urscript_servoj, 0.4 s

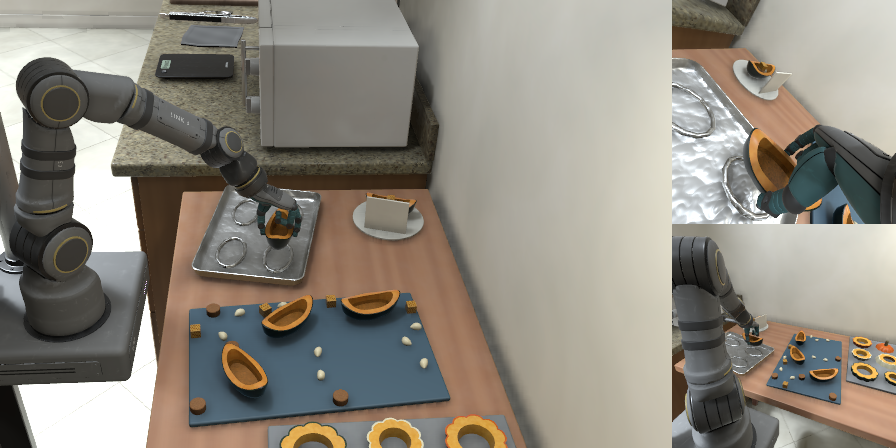R joints -48 3 -20 124 -44 29 70, 445 150 932, 0 0 -100, 99 -12 0, 33, tips 13 8 104, 13 69 105, 6 38 53. Torso joints 502. Base. Camera 412 -975 1746, 10 81 -58, 99 -9 5
servoj([-0.8332, 0.0611, -0.3449, 2.1650, -0.7642, 0.4987, 1.2225])
rq_move(150)
set_thumb([0.013, 0.008, 0.104])
set_index([0.013, 0.069, 0.105])
set_middle([0.006, 0.038, 0.053])
set_torso([0.502])
set_base([0.000, 0.000, 0.0000])

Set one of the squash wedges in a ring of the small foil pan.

servoj([-0.8507, 0.1127, -0.3459, 2.1823, -0.8456, 0.4733, 1.3716])
rq_move(198)
set_thumb([0.014, 0.019, 0.103])
set_index([0.014, 0.057, 0.104])
set_base([0.000, 0.000, 0.0002])
